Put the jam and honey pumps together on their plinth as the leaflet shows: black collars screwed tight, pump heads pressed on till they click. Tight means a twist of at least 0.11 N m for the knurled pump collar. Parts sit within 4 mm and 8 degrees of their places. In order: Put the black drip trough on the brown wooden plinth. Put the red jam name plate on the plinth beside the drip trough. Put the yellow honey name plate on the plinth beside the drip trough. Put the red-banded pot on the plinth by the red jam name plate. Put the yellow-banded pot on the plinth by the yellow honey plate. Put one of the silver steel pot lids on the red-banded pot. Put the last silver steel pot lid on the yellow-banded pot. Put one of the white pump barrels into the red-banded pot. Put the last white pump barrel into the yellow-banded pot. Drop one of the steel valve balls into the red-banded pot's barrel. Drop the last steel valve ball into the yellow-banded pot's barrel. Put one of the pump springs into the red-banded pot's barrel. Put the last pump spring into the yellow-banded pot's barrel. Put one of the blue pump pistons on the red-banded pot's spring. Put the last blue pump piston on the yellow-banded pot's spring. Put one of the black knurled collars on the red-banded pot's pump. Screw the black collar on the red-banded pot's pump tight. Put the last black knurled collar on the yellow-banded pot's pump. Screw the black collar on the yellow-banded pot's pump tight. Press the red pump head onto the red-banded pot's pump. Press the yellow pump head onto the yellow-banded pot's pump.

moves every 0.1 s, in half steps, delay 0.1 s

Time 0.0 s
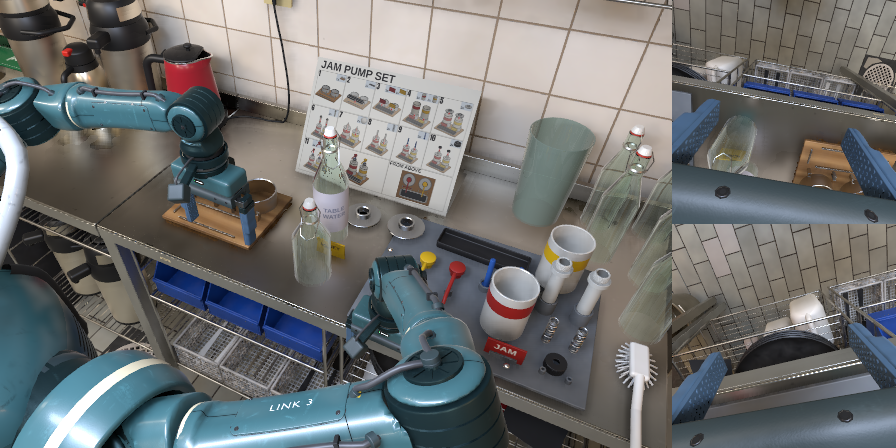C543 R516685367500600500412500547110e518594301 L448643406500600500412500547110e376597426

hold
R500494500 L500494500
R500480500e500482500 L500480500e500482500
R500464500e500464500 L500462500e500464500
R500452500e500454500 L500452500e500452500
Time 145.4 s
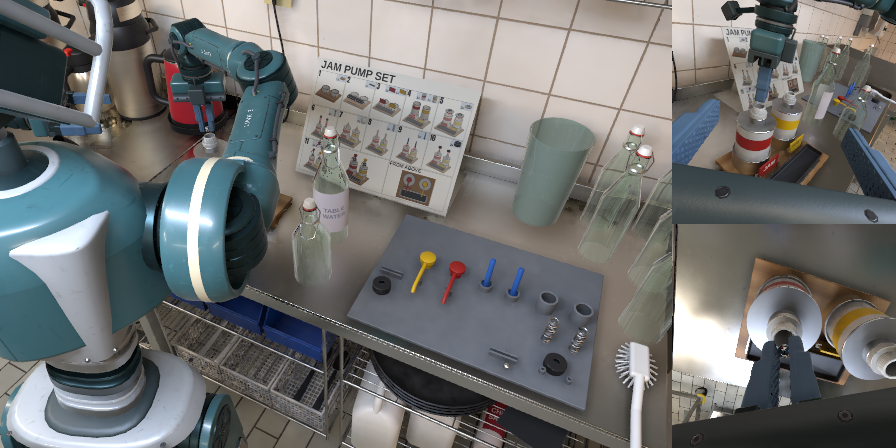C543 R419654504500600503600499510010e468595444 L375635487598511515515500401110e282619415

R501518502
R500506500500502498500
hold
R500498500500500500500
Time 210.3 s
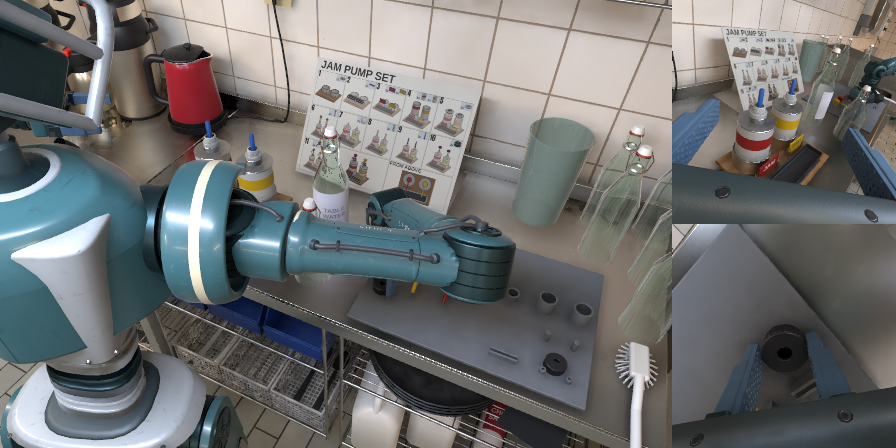C543 R519698424502600502440500580036e539611357 L375635487598511515515500401110e282620415

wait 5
R498500500
hold
hold
hold
R500470500 L520512503500488498494
R498438501 L541526508500476498486
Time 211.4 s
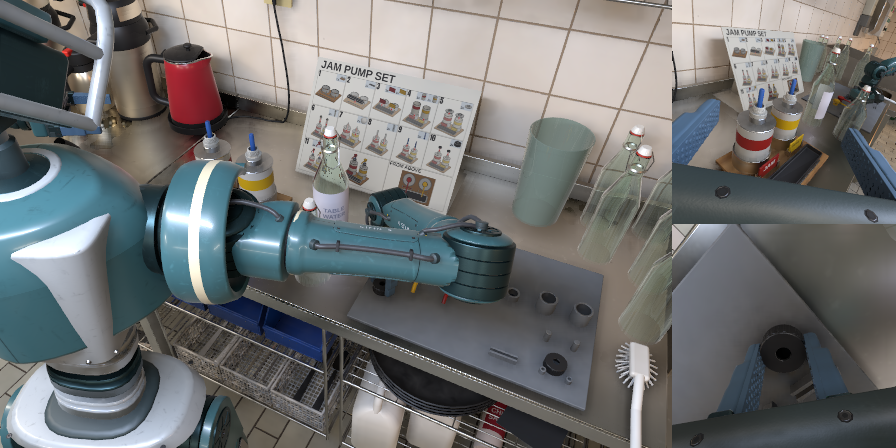C543 R519697424502600501440500580036e539611356 L375635487598510516516500401110e282620415

R492408508502498500500 L555536510501468496500
R485394517501496502500 L557538510501466496490
R474384531503492503500 L559540511501464496500
R464380545506488501500 L559540511501464496493
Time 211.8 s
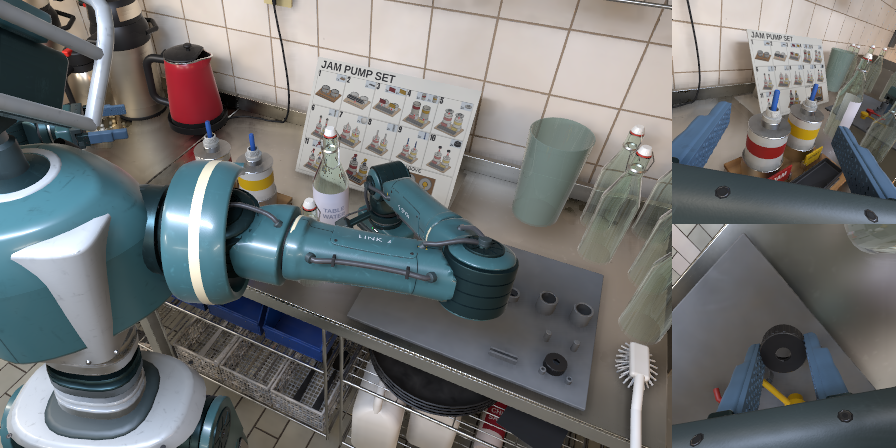C543 R517678426502600503438498579036e538611353 L387642489592508538538500408089e284628416

R456380551508486500500 L560542509501464496500
R451382554508482502500 L557542510500462498492
R441386553505476503500 L557540510500462498500
R431394553503470505500 L557540510503464497493
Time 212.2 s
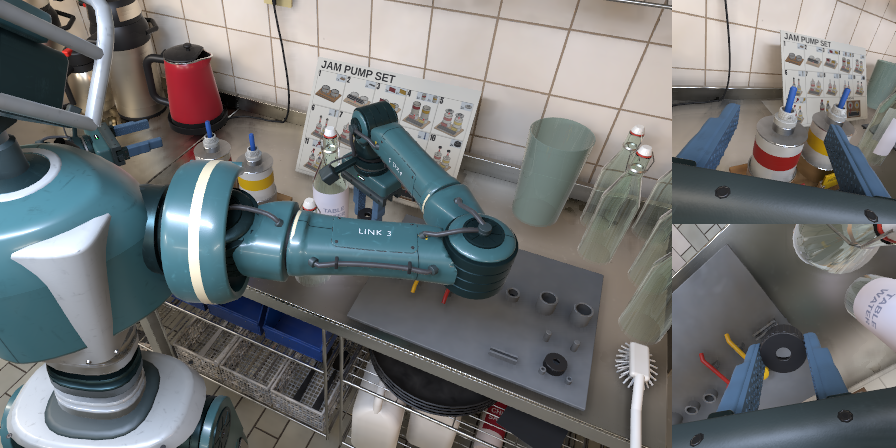C543 R509656435501600508431495573036e539608361 L398650491581506558558500419074e291642417

R425420545500464506500 L555542510503464497500
R427446537499462506500 L553542509502462499494
R437468528499466506500 L550536504502466499500e604588471
R445482523497470505500e489474551 L545530503500472498500
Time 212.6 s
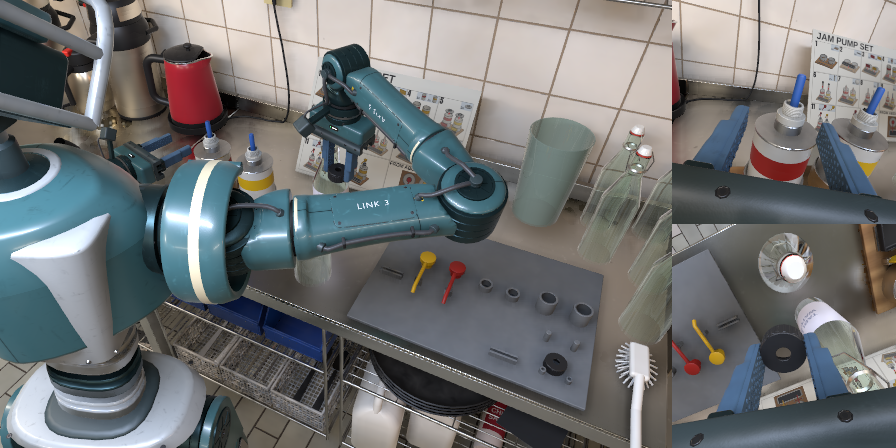C543 R493638444496600508415492551036e538600381 L411659493561502579579501439060e315668413

R429488536495466503500e480464571 L526518502500482498500
R408488555495460503500
R398492571496464501500
R403496575496472499500
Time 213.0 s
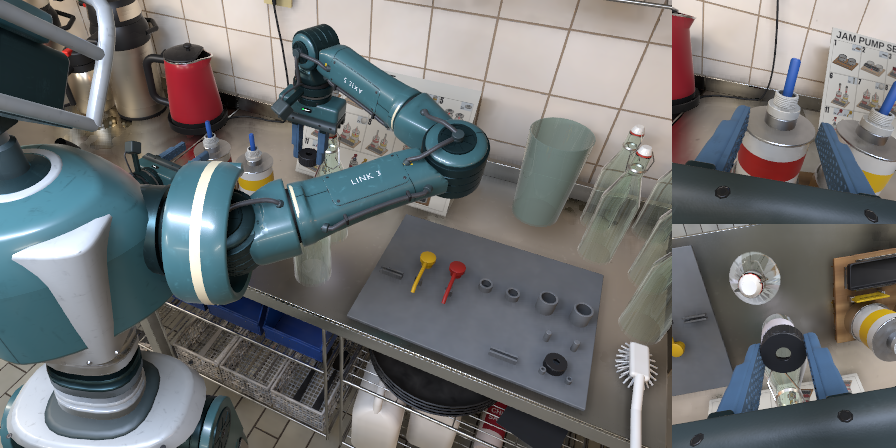C543 R476635453492600502404492528036e531593401 L416662493552501586586500448060e323673410

R427500560498480500500
R449500547500486500500
R450500551502488500500e453484554
R436502564500486498500
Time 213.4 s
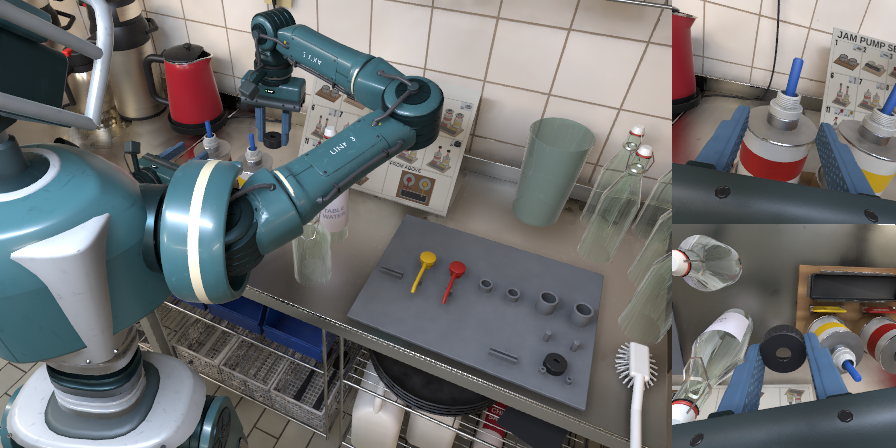C543 R462635465493600499401493515036e520589416 L416662493552501585585500448060e323673410

R420508579501480496500
R412512587503474495500
R416514586503472495500
R425516576505472495500
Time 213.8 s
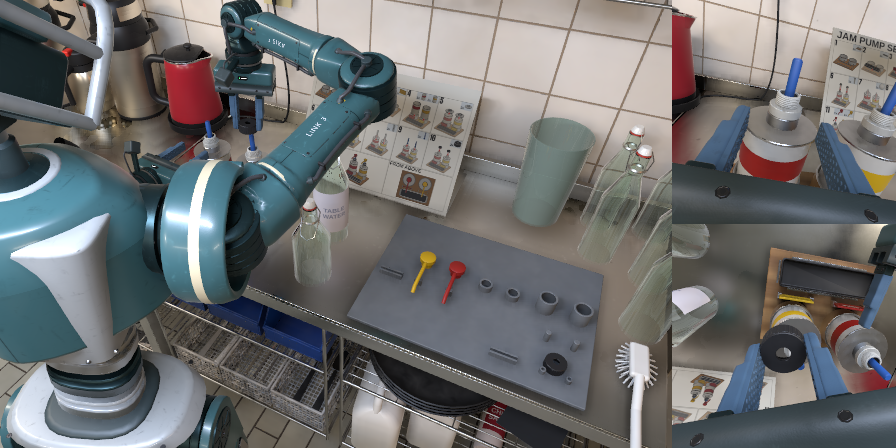C543 R444637481496600498400496499036e500588433 L416662493552501585585500448060e323673410

R444516558505476497500
R457514547505480497500
R452518552505478497500
R437524563505472497500
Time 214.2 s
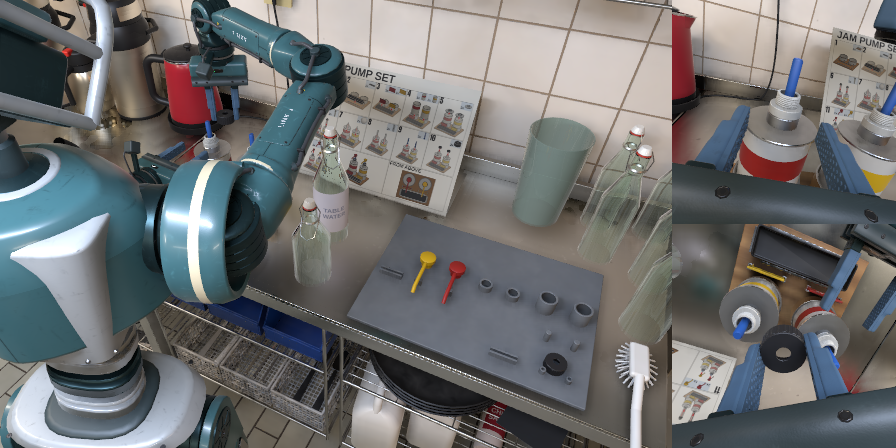C543 R432640493499600500402499482036e484591440 L416662493552501585585500448060e323673410

R435528560505476497500
R449526547505486497500
R473516524
hold
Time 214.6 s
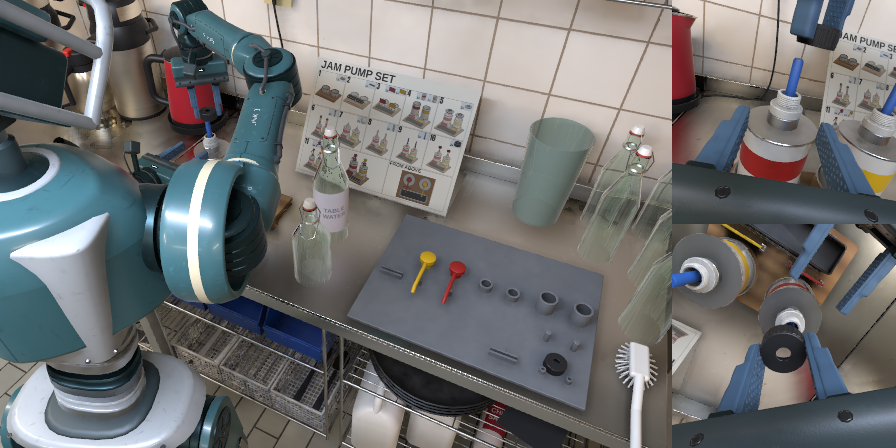C543 R420645504501600502405502468036e467594444 L416662493552501585585500448060e323673410

hold
R500500500
L501502502
R500508502498498500500 L511504515
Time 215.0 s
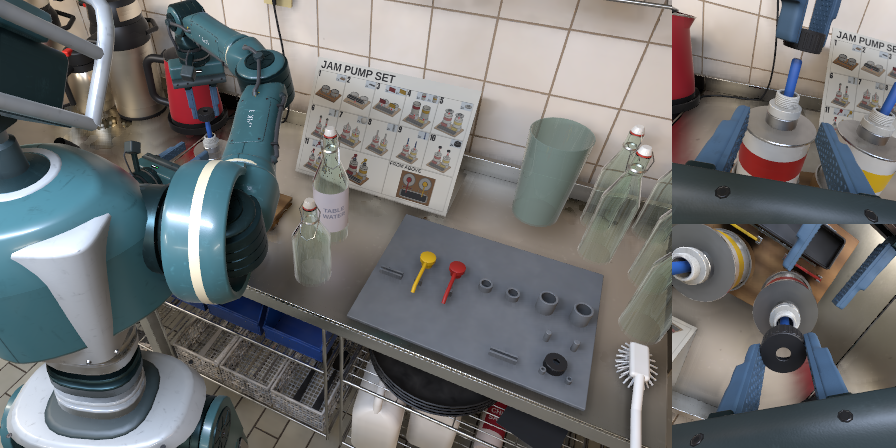C543 R420645504501600503405502468036e467594444 L416662493552501585585500448060e323673410

R501518502 L520506528
R501526502 L524508537
R500530500 L524510537500500500496
R500536498 L522508534
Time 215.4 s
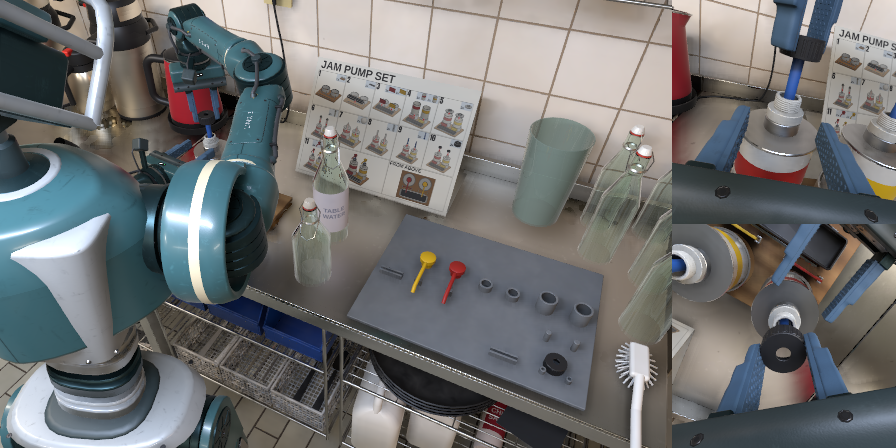C543 R420649505501600502406502467036e467597445 L420663499552501585585500448060e329672414

R500540500 L519508530500500500494
R500536500 L515508524
R500526500 L510508519
R500520500 L506504510
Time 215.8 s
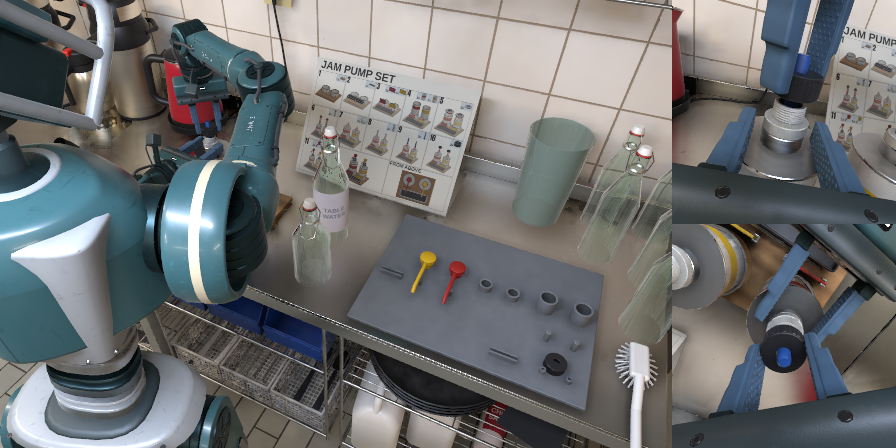C543 R420656505501600502406502467036e467600445 L423665505552501585585500448050e334672416

R500518500
hold
R500504500
hold
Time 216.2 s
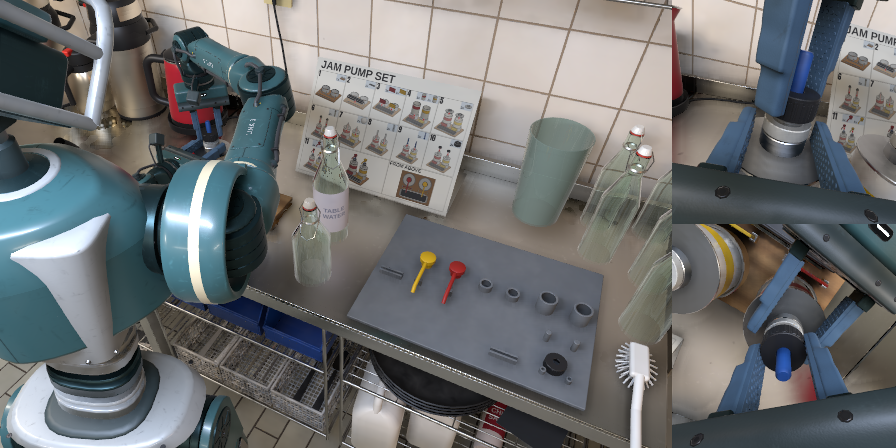C543 R420659505501600502406502467036e467601445 L424665506552501585585500448050e334672417

L502500500500500500460
L502500500500500500460
L500500500500500500460
L500500500500500500462
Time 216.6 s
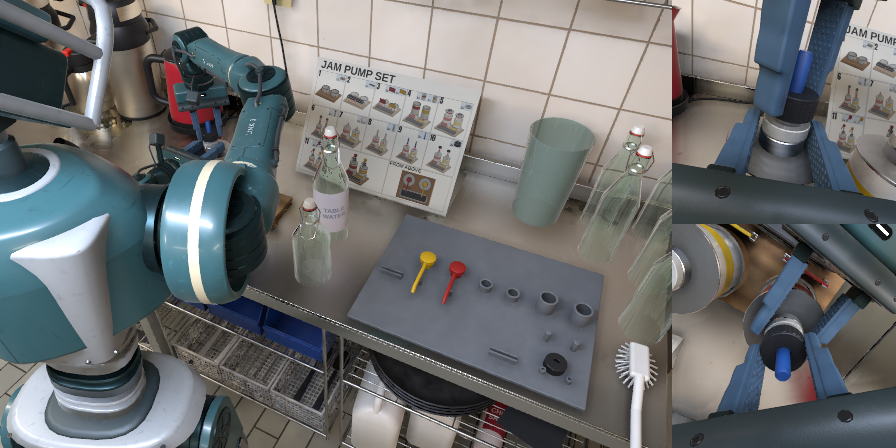C543 R419659505501600502406502467036e467601445 L424665506552501585585500448038e334672417

hold
hold
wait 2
R502504500498546500500
R502504499500592500500
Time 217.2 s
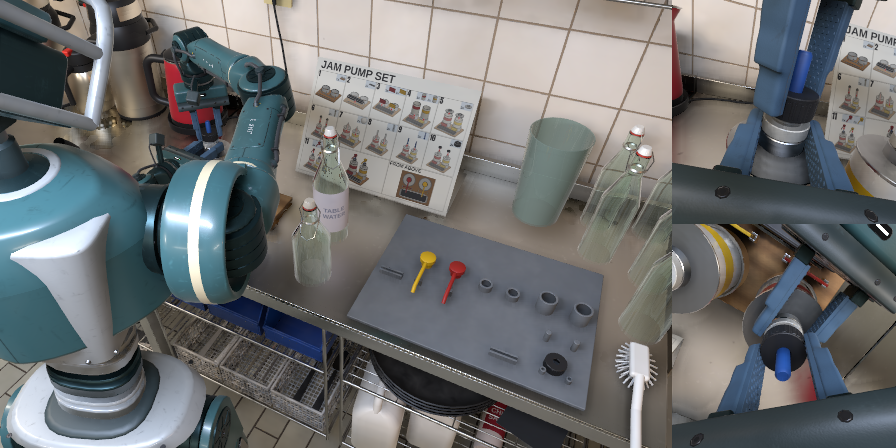C543 R420659505501600502403502478036e467601445 L424665506552501585585500448037e334672417

R502504499500614500500e502488499
R502504499500614500500
R500504498500614500500
R500504498500614500500
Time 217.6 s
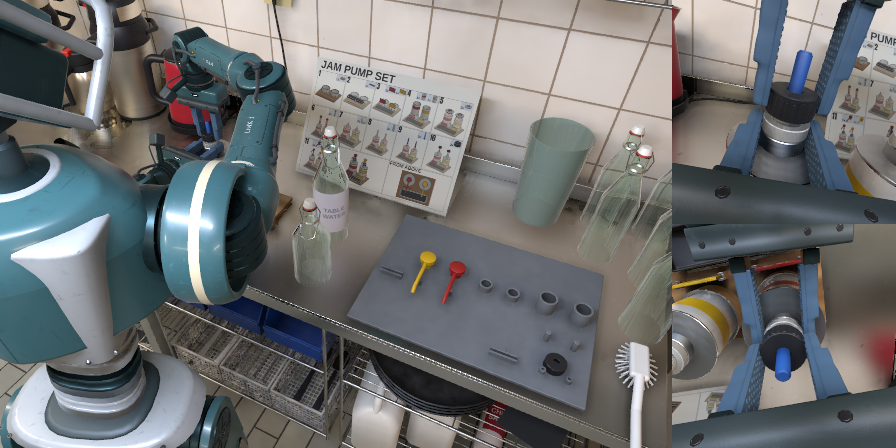C543 R420659504502600502417500555036e467599445 L424665506552501585585500448037e334672417

R500504498500616502500
R500502498500614500500
R499502498500614500500
R498502500500614500500
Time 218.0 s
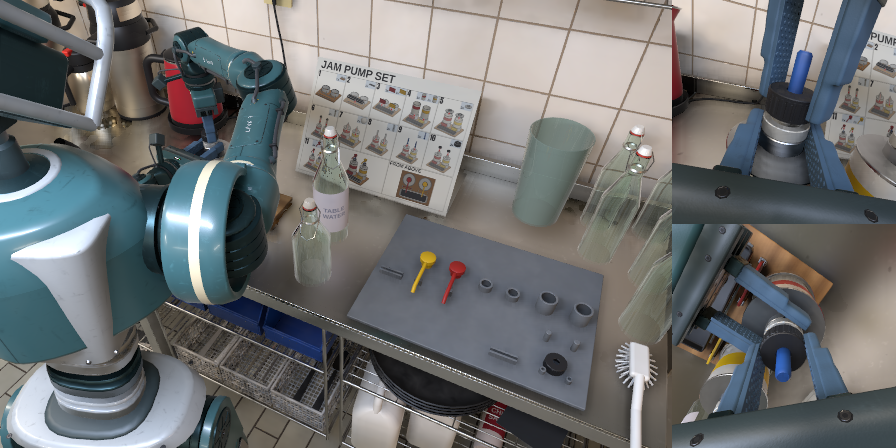C543 R420659504502600502484499599036e468599445 L424665506552501585585500448037e334672417

R498502500500614500500
R498502500502614500500
R498502500502614500500
R498502500500614500500
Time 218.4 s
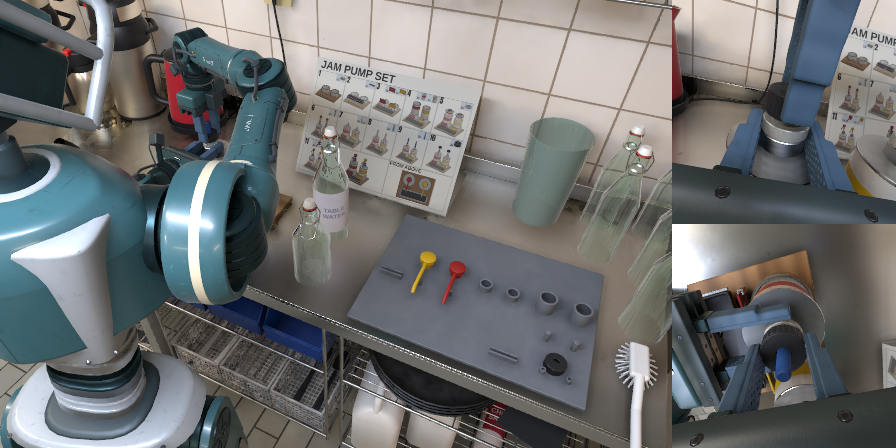C543 R420659504501600501562498579036e468598445 L424665506552501585585500448037e334672417

R496502501500614500500
R496502501500614498500
R498502501500614498500
R497502503500614500500
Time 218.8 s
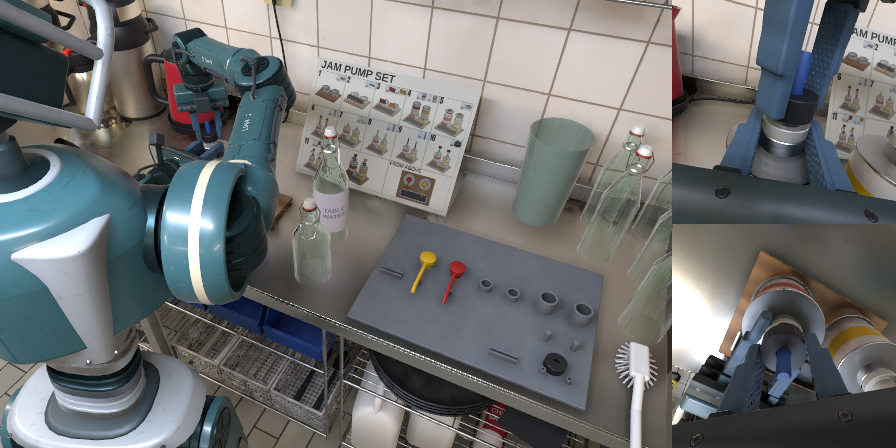C543 R420659504501600501600499508036e467597445 L424665506552501585585500448037e334672417

R497502503502614500500
R497502503502614499500
R497500503500614500500
R497500503500614500500e490488498
